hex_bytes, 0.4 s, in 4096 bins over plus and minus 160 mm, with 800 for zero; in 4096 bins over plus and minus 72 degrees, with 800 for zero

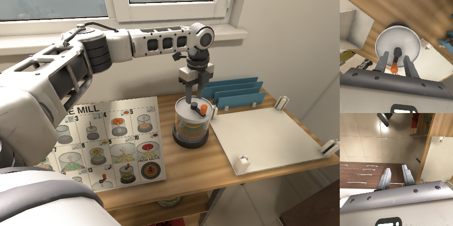R 380 219 34, 0 100 0, -44 0 90, 32. L 89 353 459, 2 100 -4, 83 0 55, 42. Base. Head 34 43. Camera 1355, 0 68 73, 100 0 0

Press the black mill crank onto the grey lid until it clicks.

800800800800800800B676CE56A63A8008008009F0800800800800800
